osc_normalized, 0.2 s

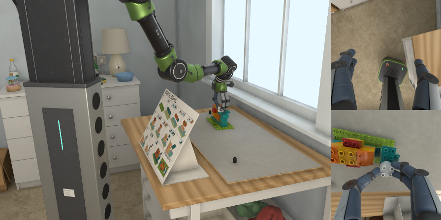R 513 -515 122, -10 -6 -99, -75 -65 12, 21, tips 0 -19 144, 12 19 146, -12 19 146. L 475 221 256, 19 10 -98, 19 -98 -6, 126, tips 0 75 145, 12 -74 147, -12 -74 147. Base. Camera -1126 -646 634, 92 24 -30, 24 -97 -4

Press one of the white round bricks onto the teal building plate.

[-0.001, 0.007, -0.019, 0.000, 0.000, 0.000, 0.90, 0.000, 0.000, 0.000, 0.000, 0.000, 0.000, 0.000, 0.000, 0.000, 0.000, 0.000, 0.000, 0.000, 0.000, 0.000, -1.00, 0.000, 0.000, 0.000, 0.000, 0.000, 0.000, 0.000, 0.000, 0.000, 0.000, 0.000, 0.000]
